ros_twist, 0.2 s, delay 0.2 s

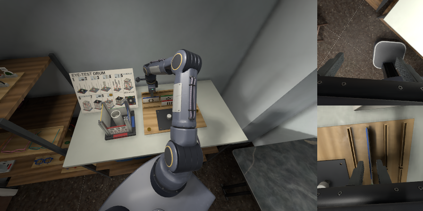R 521 -429 946, 1 0 -100, 83 -56 0, 26. L 423 331 1174, 0 0 -100, 0 -100 0, 110. Base. Head -42 52. Camera 28 -51 1602, 46 -41 -79, -67 -74 0

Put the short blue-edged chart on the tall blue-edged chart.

right_twist: {linear: {x: -0.001, y: -0.002, z: -0.041}, angular: {x: 0.00, y: 0.00, z: 0.00}}
right_gripper: {position: 0.000}
left_twist: {linear: {x: 0.000, y: 0.000, z: 0.000}, angular: {x: 0.00, y: 0.00, z: 0.00}}
left_gripper: {position: 0.110}
cmd_vel: {linear: {x: 0.000, y: 0.000}, angular: {z: 0.00}}
head: {pan: 0.00, tilt: 0.00}
